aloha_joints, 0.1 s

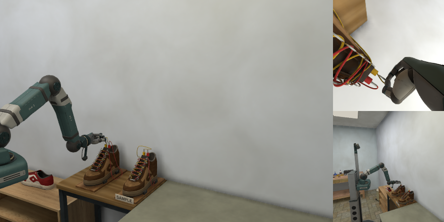R joints -12 57 108 -74 -85, 717 103 228, 90 -43 -8, 43 90 5, 0, tips 18 39 106, 19 52 108, 7 45 63. Torso joints 750. Camera -510 -1370 876, 74 62 -25, 64 -77 0
[-0.204, 0.990, 1.893, -1.283, -1.482, 0.00, 0.018, 0.039, 0.106, 0.019, 0.052, 0.108, 0.007, 0.045, 0.063, 0.750]

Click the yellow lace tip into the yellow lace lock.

[-0.204, 0.996, 1.890, -1.285, -1.482, 0.00, 0.020, 0.051, 0.099, 0.021, 0.041, 0.101, 0.007, 0.045, 0.063, 0.750]
